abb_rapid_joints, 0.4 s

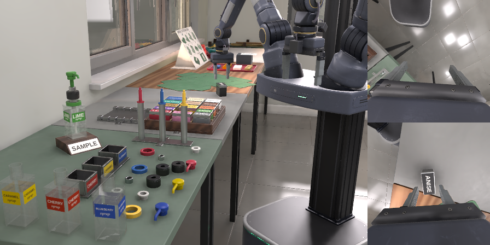R joints 112 23 23 110 -15 30 34, 36 -576 97, 0 0 -100, 91 -42 0, 53. L joints -4 16 -2 109 -23 58 15, 409 237 259, 0 0 -100, 0 100 0, 110. Torso joints 530. Base. Camera 1390 1040 495, -54 -79 -29, -82 57 0
T_ROB_R: MoveAbsJ [112.2,22.8,22.6,109.6,-15.4,29.7,34.0], vmax, fine, tool0;
T_ROB_R: g_MoveTo 52.5;
T_ROB_L: MoveAbsJ [-4.2,16.0,-2.1,109.1,-23.1,58.0,15.0], vmax, fine, tool0;
T_ROB_L: g_MoveTo 110.0;
Set_torso [529.7];
Set_base [0.0,0.0,0.0];

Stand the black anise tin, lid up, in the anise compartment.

T_ROB_R: MoveAbsJ [109.6,27.0,19.7,109.3,-17.8,25.8,35.9], vmax, fine, tool0;
Set_base [0.1,-0.1,0.0];
